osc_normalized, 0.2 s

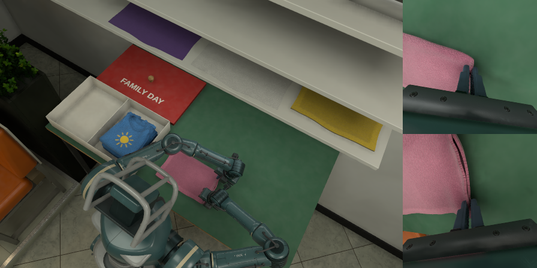R 344 -79 25, 5 33 -94, 18 -93 -31, 6. L 473 -55 24, -5 29 -95, 18 -94 -30, 5. Base. Camera -39 -295 1420, 40 29 -87, 67 -74 5

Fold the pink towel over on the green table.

[-0.011, 0.041, 0.140, -0.035, 0.016, 0.007, 0.86, -0.003, 0.045, 0.136, -0.028, 0.001, -0.001, 0.92, 0.000, 0.000, 0.000]
